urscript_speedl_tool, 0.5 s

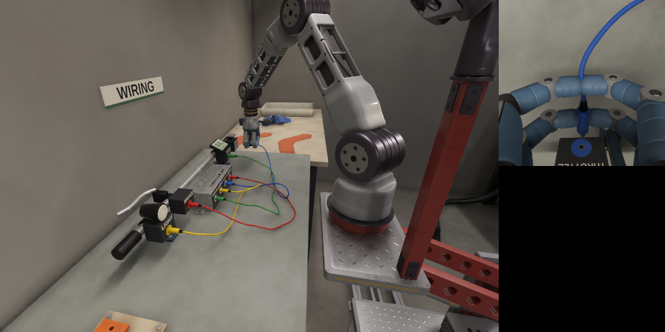R 0 393 1042, 1 100 -1, -23 -1 -97, 0, tips 18 -5 128, 18 4 128, -18 11 128, -18 -10 128. Base. Camera 469, -1 42 91, 100 3 0

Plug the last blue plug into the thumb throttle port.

speedl(in_tool([-0.018, -0.001, 0.014, 0.00, -0.01, -0.01]), a=5)
rq_move(255)
set_thumb([0.000, 0.000, 0.000])
set_index([0.000, 0.000, 0.000])
set_middle([0.000, 0.000, 0.000])
set_ring([0.000, 0.000, 0.000])
set_base([0.000, 0.000, 0.000])
